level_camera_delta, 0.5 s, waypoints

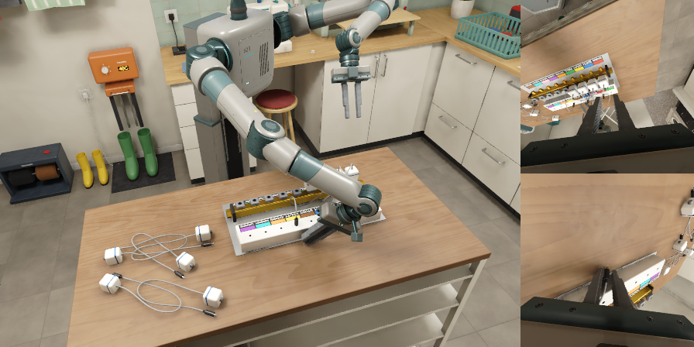R 109 922 827, -58 79 20, -81 -58 -6, 20. L 295 679 1181, 3 82 -58, 100 -1 5, 29. Base. Camera 949, -3 62 79, 100 5 0

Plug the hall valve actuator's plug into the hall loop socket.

R500500500500500500480 L501499500501500501500 B500500500
